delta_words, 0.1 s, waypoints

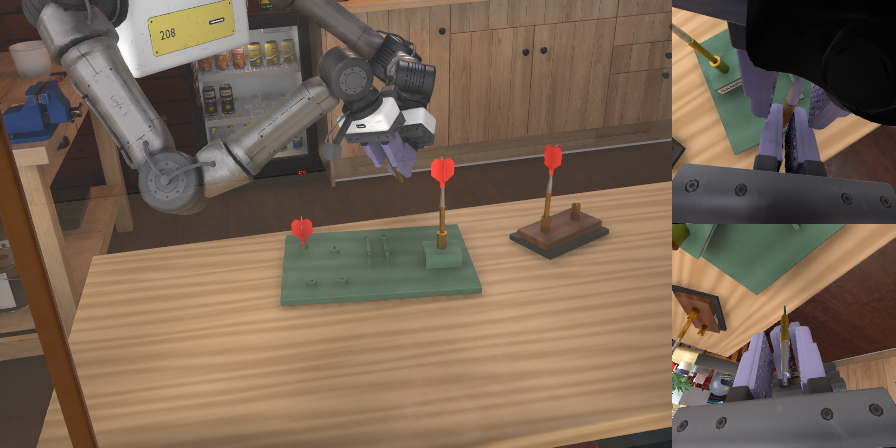R 64 454 1135, 38 91 19, -80 22 56, 24. L 85 488 1155, -21 70 -69, -83 25 50, 7. Base. Camera 620, -3 46 89, 100 6 0

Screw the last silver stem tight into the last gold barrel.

R left 2 up 4 tipaway 0 open 12 L right 1 tipaway 0 close 7 B500500500
